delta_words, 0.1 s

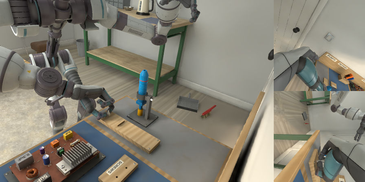R -70 460 596, 72 57 -39, 53 -10 84, 0, tips 25 42 134, 27 69 136, 9 55 83. L 184 87 868, -42 40 -81, -90 -27 33, 119, tips 21 14 152, 30 -130 154, 6 -130 154. Camera 488, 4 50 86, 100 -8 0

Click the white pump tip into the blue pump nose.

R down 3t501503499i500497498m500500499 L right 0
